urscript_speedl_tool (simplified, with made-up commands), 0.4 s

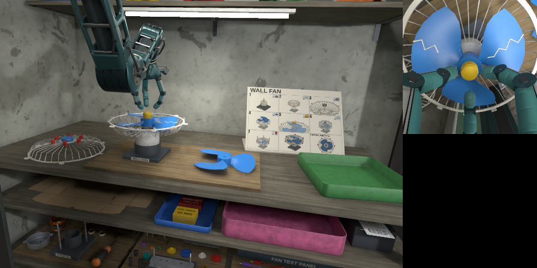R -189 161 945, 0 100 0, 37 0 -93, 41, tips 0 -29 152, 25 15 153, -25 14 152. Base. Camera 370, 1 27 96, 100 -5 0

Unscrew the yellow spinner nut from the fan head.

speedl(in_tool([-0.002, 0.001, 0.066, 0.00, 0.00, 0.00]), a=5)
rq_move(184)
set_thumb([0.000, 0.000, 0.000])
set_index([0.000, 0.000, 0.000])
set_middle([0.000, 0.000, 0.000])
set_base([0.000, 0.000, 0.000])
